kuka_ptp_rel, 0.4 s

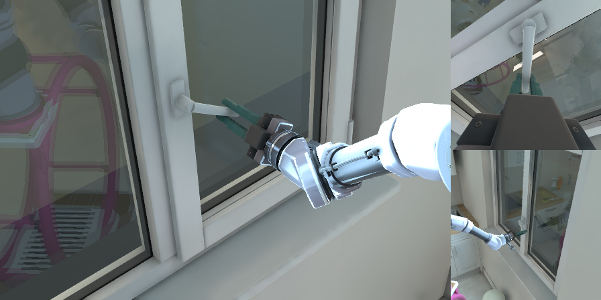R joints 65 12 7 122 -2 -54 -33, 610 -644 1371, 69 -73 2, -40 -36 84, 17. Camera 503 312 1999, 9 -80 -60, -100 -8 -5

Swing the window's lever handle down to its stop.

PTP_REL {A1 0.01, A2 1.26, A3 3.06, A4 1.63, A5 5.34, A6 -2.60, A7 12.52}
GRIP(0.0)
